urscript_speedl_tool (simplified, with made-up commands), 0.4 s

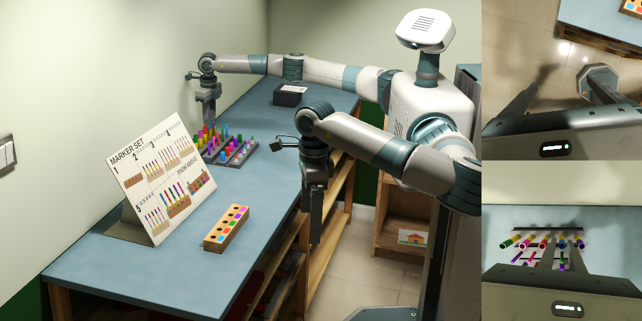R -128 947 2328, 0 100 0, 48 0 88, 28. L 159 754 1255, 0 100 0, -4 0 100, 128. Base. Camera 1836, 0 43 90, 100 0 0

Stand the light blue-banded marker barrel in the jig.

right: speedl(in_tool([0.000, -0.002, -0.003, 0.00, 0.00, 0.00]), a=5)
right: rq_move(255)
left: speedl(in_tool([0.000, 0.000, 0.000, 0.00, 0.00, 0.00]), a=5)
left: rq_move(0)
set_base([0.000, 0.000, 0.000])
